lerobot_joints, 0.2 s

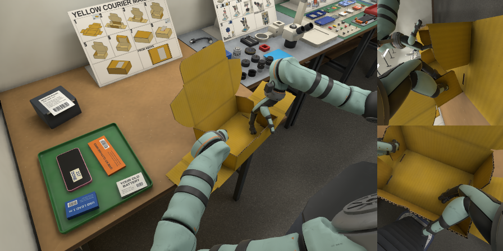R joints 41 22 -28 91 93 -119 92, 438 -62 41, -64 36 -68, 75 10 -65, 69, tips 13 -4 105, 18 78 106, 5 78 105. L joints 35 49 -47 111 46 -41 -28, 502 115 53, 71 1 -71, -3 100 -1, 0, tips 14 -34 103, 18 -43 106, 6 -42 104. Torso joints 230. Base. Camera 117 458 647, 57 -40 -72, -57 -82 0
{"right_j1.pos": 40.5, "right_j2.pos": 21.7, "right_j3.pos": -27.7, "right_j4.pos": 90.6, "right_j5.pos": 93.4, "right_j6.pos": -118.8, "right_j7.pos": 92.1, "right_grip.pos": 86, "right_thumb_x.pos": 12.6, "right_thumb_y.pos": -4.0, "right_thumb_z.pos": 105.0, "right_index_x.pos": 17.7, "right_index_y.pos": 78.2, "right_index_z.pos": 106.2, "right_middle_x.pos": 4.7, "right_middle_y.pos": 77.8, "right_middle_z.pos": 105.3, "left_j1.pos": 34.5, "left_j2.pos": 48.9, "left_j3.pos": -47.4, "left_j4.pos": 111.4, "left_j5.pos": 46.2, "left_j6.pos": -41.0, "left_j7.pos": -28.3, "left_grip.pos": 0, "left_thumb_x.pos": 14.5, "left_thumb_y.pos": -33.6, "left_thumb_z.pos": 103.1, "left_index_x.pos": 18.1, "left_index_y.pos": -42.5, "left_index_z.pos": 105.5, "left_middle_x.pos": 5.6, "left_middle_y.pos": -41.7, "left_middle_z.pos": 103.6, "t1.pos": 230.0, "forward.pos": 0.0, "left.pos": 0.0, "turn_left.pos": 0.0}

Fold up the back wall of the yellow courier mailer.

{"right_j1.pos": 39.2, "right_j2.pos": 21.7, "right_j3.pos": -27.6, "right_j4.pos": 92.2, "right_j5.pos": 91.2, "right_j6.pos": -117.5, "right_j7.pos": 92.4, "right_grip.pos": 78, "right_thumb_x.pos": 13.0, "right_thumb_y.pos": 1.8, "right_thumb_z.pos": 106.5, "right_index_x.pos": 17.7, "right_index_y.pos": 77.8, "right_index_z.pos": 106.2, "right_middle_x.pos": 3.7, "right_middle_y.pos": 79.8, "right_middle_z.pos": 105.3, "left_j1.pos": 37.6, "left_j2.pos": 48.9, "left_j3.pos": -50.0, "left_j4.pos": 107.1, "left_j5.pos": 49.4, "left_j6.pos": -37.8, "left_j7.pos": -32.2, "left_grip.pos": 0, "left_thumb_x.pos": 19.6, "left_thumb_y.pos": -67.9, "left_thumb_z.pos": 80.6, "left_index_x.pos": 14.5, "left_index_y.pos": -14.8, "left_index_z.pos": 88.3, "left_middle_x.pos": 3.9, "left_middle_y.pos": -31.6, "left_middle_z.pos": 97.8, "t1.pos": 229.2, "forward.pos": 0.2, "left.pos": 0.0, "turn_left.pos": 0.0}
